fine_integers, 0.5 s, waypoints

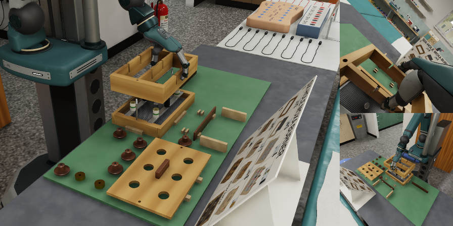R 40 523 169, 0 0 -100, -1 100 0, 84, tips 15 -1 124, 24 99 126, 7 97 125. Base. Camera 965 974 664, -77 -36 -53, -45 89 3
3994,52329,16948,-154,31410,-6,8442,1474,-125,12450,2429,9933,12556,674,9701,12521,0,0,0

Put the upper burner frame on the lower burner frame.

3904,52061,16548,120,31563,-198,7047,1531,2968,12353,2372,8756,12766,623,7995,12421,6,0,0
